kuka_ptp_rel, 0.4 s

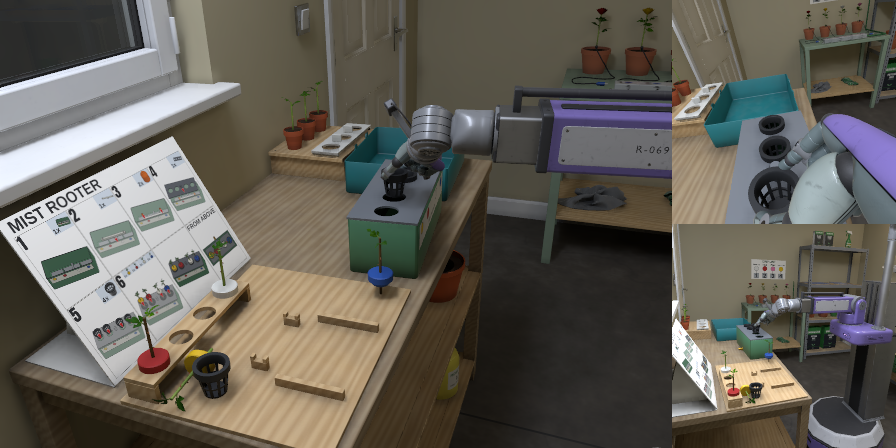R joints -10 91 46 -53 -79 140, 675 -64 184, 67 -21 -71, -34 -94 -3, 24, tips 16 13 123, 16 72 123, 7 32 70, -8 28 64, -17 31 56. Torso joints 610. Camera 338 1007 616, 37 -82 -44, -92 -39 -5

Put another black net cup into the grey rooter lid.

PTP_REL {A1 -0.24, A2 -1.58, A3 2.1, A4 -0.67, A5 0.03, A6 1.25}
GRIP(9.0)
